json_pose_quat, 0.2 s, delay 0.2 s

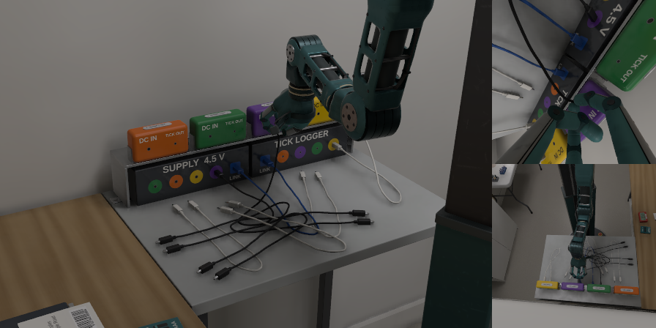R 467 -189 956, 63 -24 -73, 69 -25 68, 15, tips 0 30 107, 8 5 148, -7 4 147. Base. Camera -411 1004 1563, 57 -70 -43, -77 -63 0
{"arm": {"position": [0.467, -0.189, 0.956], "rotation": [0.301, 0.764, 0.532, 0.205], "gripper": 0.015, "thumb": [0.000, 0.030, 0.107], "index": [0.008, 0.005, 0.148], "middle": [-0.007, 0.004, 0.147]}, "base": [0.000, 0.000, 0.000]}

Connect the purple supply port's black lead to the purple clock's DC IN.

{"arm": {"position": [0.464, -0.188, 0.956], "rotation": [0.305, 0.763, 0.531, 0.207], "gripper": 0.014, "index": [0.004, 0.002, 0.140], "middle": [-0.003, 0.002, 0.140]}}
